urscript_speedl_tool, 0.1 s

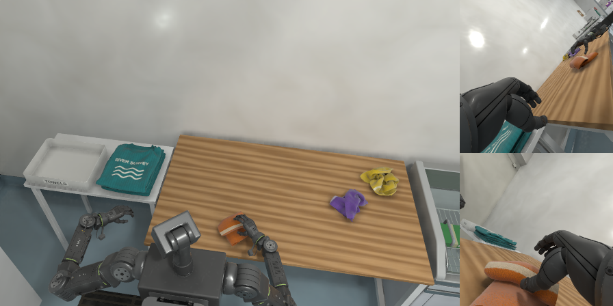R 87 1568 1024, -64 58 51, -23 -77 60, 58, tips 12 4 104, 17 75 105, 4 75 105, -11 75 102, -23 77 91. L -430 1526 1028, 47 82 33, -67 58 -47, 24, tips 12 -21 104, 18 -58 105, 3 -58 105, -11 -58 102, -23 -60 92. Base. Camera 1651, 2 72 69, 100 -3 0

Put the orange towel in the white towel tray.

speedl(in_tool([0.001, -0.007, 0.020, 0.00, 0.00, 0.00]), a=5) # right
rq_move(71) # right
set_thumb([0.000, 0.000, 0.000]) # right
set_index([0.000, 0.000, 0.000]) # right
set_middle([0.000, 0.000, 0.000]) # right
set_ring([0.000, 0.000, 0.000]) # right
set_little([0.000, 0.000, 0.000]) # right
speedl(in_tool([0.000, 0.000, 0.000, 0.00, 0.00, 0.00]), a=5) # left
rq_move(178) # left
set_thumb([0.000, 0.000, 0.000]) # left
set_index([0.000, 0.000, 0.000]) # left
set_middle([0.000, 0.000, 0.000]) # left
set_ring([0.000, 0.000, 0.000]) # left
set_little([0.000, 0.000, 0.000]) # left
set_base([0.000, 0.000, 0.00])
